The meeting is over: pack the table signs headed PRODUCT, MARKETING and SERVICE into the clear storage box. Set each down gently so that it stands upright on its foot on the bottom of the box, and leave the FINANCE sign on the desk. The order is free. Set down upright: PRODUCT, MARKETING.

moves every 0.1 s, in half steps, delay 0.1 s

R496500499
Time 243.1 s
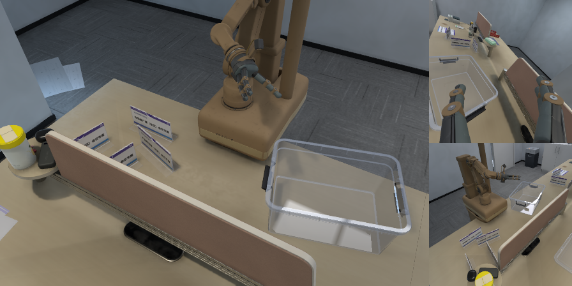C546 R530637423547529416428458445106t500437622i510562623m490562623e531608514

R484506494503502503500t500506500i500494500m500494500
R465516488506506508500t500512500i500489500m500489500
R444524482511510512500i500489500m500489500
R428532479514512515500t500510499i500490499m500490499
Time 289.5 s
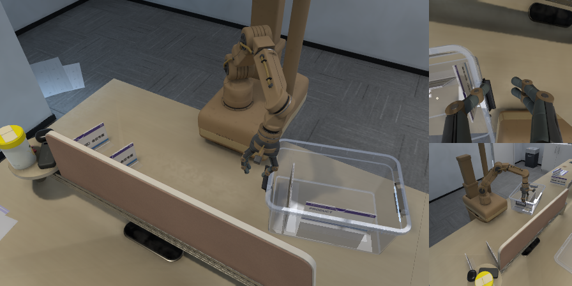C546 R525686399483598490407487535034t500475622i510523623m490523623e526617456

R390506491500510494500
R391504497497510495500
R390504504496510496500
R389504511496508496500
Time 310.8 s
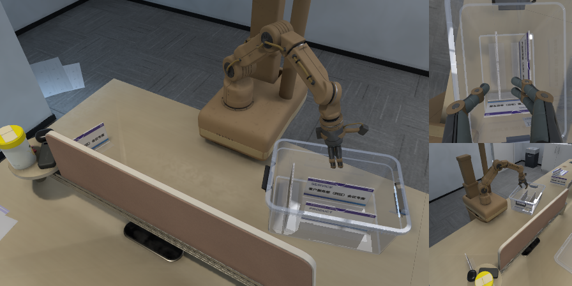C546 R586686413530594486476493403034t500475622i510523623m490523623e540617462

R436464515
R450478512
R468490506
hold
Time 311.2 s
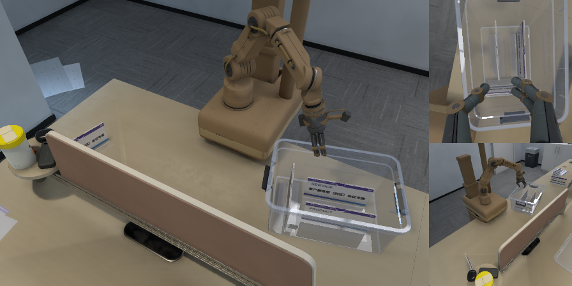C546 R574679416531594486476493403034t500475622i510523623m490523623e531610468

R494500500
hold
hold
hold
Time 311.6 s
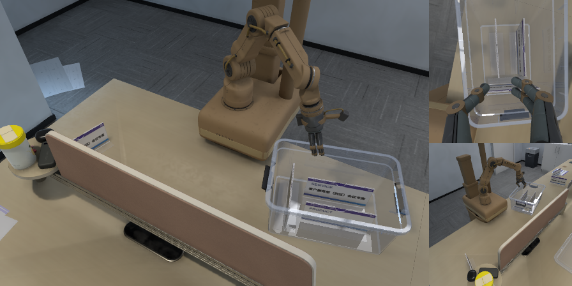C546 R573679416530594486476494403034t500475622i510523623m490523623e531609469

hold
hold
hold
hold
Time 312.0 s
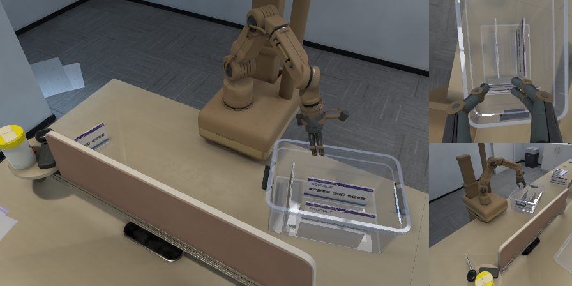C546 R573679416530594486476494403034t500475622i510523623m490523623e531610469

done
